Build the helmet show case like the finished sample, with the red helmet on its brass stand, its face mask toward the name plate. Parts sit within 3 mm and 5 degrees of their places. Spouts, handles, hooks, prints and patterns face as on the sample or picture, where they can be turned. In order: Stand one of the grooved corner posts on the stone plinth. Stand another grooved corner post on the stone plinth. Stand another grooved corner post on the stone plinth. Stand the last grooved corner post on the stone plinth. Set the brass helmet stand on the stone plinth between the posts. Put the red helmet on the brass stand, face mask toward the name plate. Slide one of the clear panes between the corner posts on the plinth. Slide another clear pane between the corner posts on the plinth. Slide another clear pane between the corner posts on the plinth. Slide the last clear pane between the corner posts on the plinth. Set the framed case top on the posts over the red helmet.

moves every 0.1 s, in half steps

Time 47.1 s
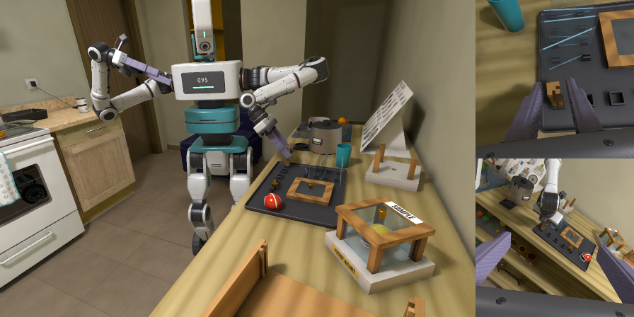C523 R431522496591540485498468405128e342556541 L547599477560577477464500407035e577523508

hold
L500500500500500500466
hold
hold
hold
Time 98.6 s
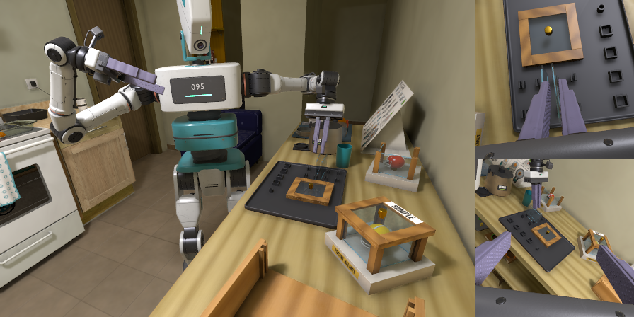C523 R444522434592539502516468407128e348557461 L568591457480588458410500543013e585543560

L502544499
L502536499
L500522500
hold
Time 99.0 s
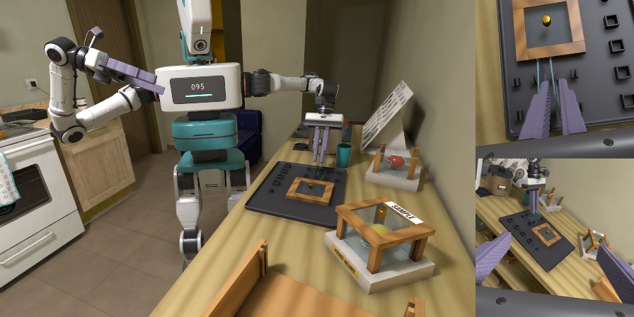C523 R444522434592539502516468407128e348557461 L568599457480588457410500543013e585543561

hold
L500498500500500500487
hold
L500500500
hold
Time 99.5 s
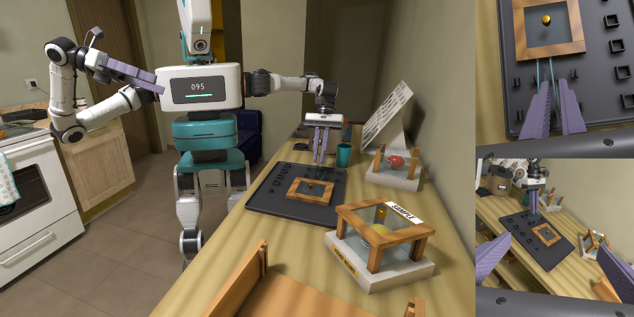C523 R444522434592539502516468407128e348557461 L568599457480588457410500543006e585543561

hold
hold
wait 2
L500476500e501504497
L500450500e503506492
